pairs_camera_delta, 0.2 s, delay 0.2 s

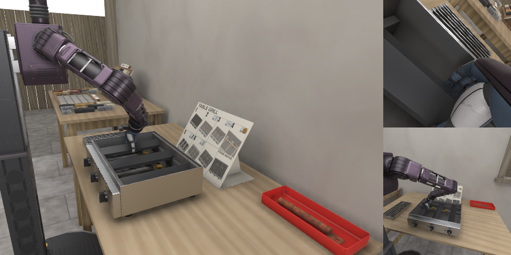R -282 93 1215, -2 95 31, -52 -27 81, 59, tips 13 2 105, 18 74 105, 3 74 105, -11 75 102, -23 70 92. Base. Camera 537, 3 -95 -31

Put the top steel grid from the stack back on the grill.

position x=-1 y=-4 z=-2 grip=+12 thumb thumb_x=+0 thumb_y=-5 thumb_z=+0 index index_x=+0 index_y=+7 index_z=+0 middle middle_x=+0 middle_y=+7 middle_z=+0 ring ring_x=+0 ring_y=+7 ring_z=+0 little little_x=+0 little_y=+11 little_z=-2
